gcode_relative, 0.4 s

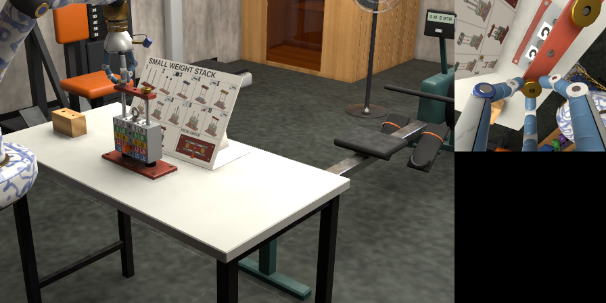R 495 -89 261, 0 -2 -100, -100 -1 0, 24, tips 0 -18 146, 20 12 147, -16 10 146. Base. Camera -611 -1532 773, 68 62 -39, 67 -74 0

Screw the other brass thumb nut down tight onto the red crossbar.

G91 G1 X0.6 Y-0.5 Z-0.1 A-0.3 B-0.2 C-17.9 S8.7
M100 (thumb) 0.0 5.1 -2.3
M100 (index) -6.1 -3.7 -4.0
M100 (middle) 5.4 -3.7 -3.9
